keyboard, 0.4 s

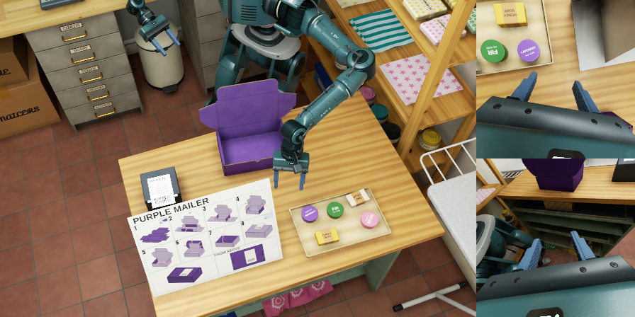R -303 1425 1422, 61 50 -61, -70 -1 -71, 58. L 119 1459 830, -4 94 -35, -100 -1 10, 70. Base. Camera 2442, -3 84 54, 100 3 0

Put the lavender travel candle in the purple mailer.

L> d24 f4 s21 e1 z4
